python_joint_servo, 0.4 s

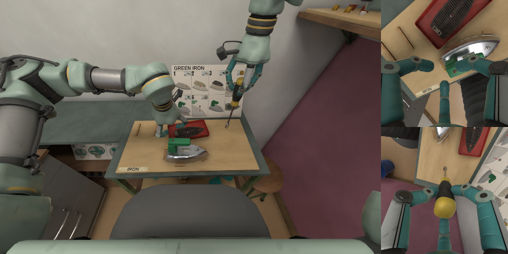R joints 130 31 -109 95 -93 110 -147, 472 -161 336, 1 0 -100, 98 -19 1, 25, tips 0 -19 145, 19 10 145, -19 10 146. L joints 101 28 -93 121 -128 105 -30, 452 79 173, 24 -2 -97, -1 -100 2, 40, tips 0 28 132, 24 -14 133, -24 -14 133. Torso joints 388. Base. Camera 106 0 561, 67 0 -75, 0 -100 0
right.servo_j([2.269, 0.548, -1.907, 1.661, -1.619, 1.925, -2.560])
right.gripper.move(0.025)
right.move_thumb(0.000, -0.019, 0.145)
right.move_index(0.019, 0.010, 0.145)
right.move_middle(-0.019, 0.010, 0.146)
left.servo_j([1.755, 0.490, -1.615, 2.113, -2.239, 1.836, -0.527])
left.gripper.move(0.040)
left.move_thumb(0.000, 0.028, 0.132)
left.move_index(0.024, -0.014, 0.133)
left.move_middle(-0.024, -0.014, 0.133)
torso.move(0.388)
base.move(0.000, 0.000, 0.000)

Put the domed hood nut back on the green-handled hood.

right.servo_j([2.231, 0.374, -1.780, 1.719, -1.560, 1.863, -2.726])
right.gripper.move(0.010)
right.move_thumb(0.001, 0.000, 0.135)
right.move_index(-0.018, -0.006, 0.117)
right.move_middle(0.016, -0.004, 0.122)
left.servo_j([1.813, 0.796, -1.671, 2.269, -2.400, 1.753, -0.598])
left.gripper.move(0.039)
left.move_thumb(0.000, 0.028, 0.133)
left.move_middle(-0.024, -0.013, 0.133)
